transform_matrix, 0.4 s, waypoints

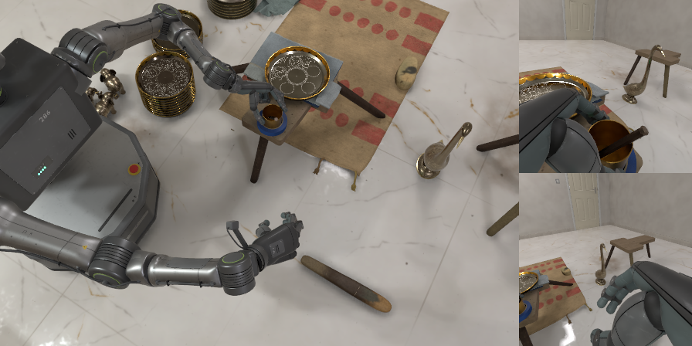R 781 146 616, -36 48 -80, 73 68 8, 32, tips 18 31 148, 28 80 149, 7 81 149, -12 48 79, -26 47 70. L 531 561 377, 60 -25 -76, -40 -92 -1, 74, tips 19 -13 148, 28 -109 152, 8 -101 149, -12 -51 67, -26 -49 60. Camera 934 -191 1732, -21 36 -91, 86 51 0
right matrix: -0.577 0.732 -0.362 0.781 0.556 0.677 0.482 0.146 0.598 0.077 -0.798 0.616; gripper: 0.032; thumb: 0.018 0.031 0.148; index: 0.028 0.080 0.149; middle: 0.007 0.081 0.149; ring: -0.012 0.048 0.079; little: -0.026 0.047 0.070
left matrix: 0.690 -0.400 0.604 0.531 -0.311 -0.917 -0.251 0.561 0.654 -0.014 -0.757 0.377; gripper: 0.074; thumb: 0.019 -0.013 0.148; index: 0.028 -0.109 0.152; middle: 0.008 -0.101 0.149; ring: -0.012 -0.051 0.067; little: -0.026 -0.049 0.060

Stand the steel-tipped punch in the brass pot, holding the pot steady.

right matrix: -0.577 0.732 -0.362 0.781 0.556 0.677 0.482 0.145 0.598 0.077 -0.798 0.616; thumb: 0.018 0.030 0.148
left matrix: 0.690 -0.400 0.603 0.531 -0.311 -0.916 -0.252 0.560 0.654 -0.014 -0.757 0.381; gripper: 0.091; thumb: 0.018 -0.002 0.148; index: 0.029 -0.121 0.149; middle: 0.008 -0.108 0.149; ring: -0.012 -0.049 0.074; little: -0.025 -0.046 0.066
